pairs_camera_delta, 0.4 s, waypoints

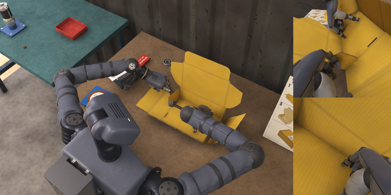R 250 109 1642, 12 60 79, 63 -66 40, 61, tips 5 -10 122, 14 87 128, 7 45 63, -10 42 56, -22 42 51. L 90 -27 1739, 45 45 77, -78 -22 58, 41, tips 15 -8 117, 15 -85 118, 6 -43 74, -10 -40 66, -21 -39 59. Base. Camera 1370, -9 -63 -77

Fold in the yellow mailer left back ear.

R: position x=+4 y=+14 z=+17 rotation rx=-0.9 ry=-0.3 rz=+0.7 grip=-15 thumb thumb_x=+11 thumb_y=+13 thumb_z=+5 index index_x=+2 index_y=+2 index_z=+0 middle middle_x=+0 middle_y=+0 middle_z=+0 ring ring_x=+0 ring_y=-1 ring_z=+1 little little_x=+1 little_y=-1 little_z=+1 | L: position x=+47 y=+21 z=-21 rotation rx=+2.0 ry=+1.1 rz=-1.1 grip=+1 thumb thumb_x=+0 thumb_y=+0 thumb_z=+0 index index_x=+1 index_y=-1 index_z=+0 middle middle_x=+0 middle_y=+0 middle_z=+0 ring ring_x=+0 ring_y=+0 ring_z=+0 little little_x=+0 little_y=+0 little_z=+0 | base forward=+0 left=+0 turn_left=+0.0
